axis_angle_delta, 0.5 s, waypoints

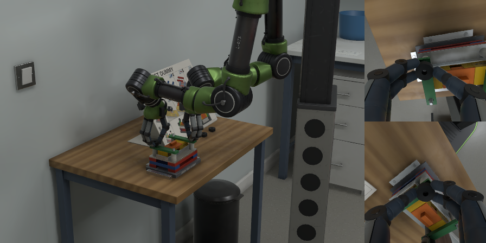R 316 -39 111, -2 4 -100, -64 76 4, 20, tips 0 -20 144, 12 17 146, -12 17 146. L 428 51 111, 2 3 -100, -53 -84 -4, 20, tips 0 19 144, 12 -17 146, -12 -18 146. Base. Camera -143 1820 848, 24 -91 -34, -97 -26 0

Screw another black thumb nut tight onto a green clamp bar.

right position: 0.0 0.1 0.0; rotation: -0.01 0.00 1.00 31.5; gripper: 2.8; thumb: 0.0 -0.5 0.0; index: 0.0 0.5 0.0; middle: 0.0 0.5 0.0
left position: 0.1 0.0 0.0; rotation: 0.00 0.01 1.00 32.1; gripper: 2.8; thumb: 0.0 0.5 0.0; index: 0.0 -0.4 0.0; middle: 0.0 -0.5 0.0
base: 0.0 0.0 0.0
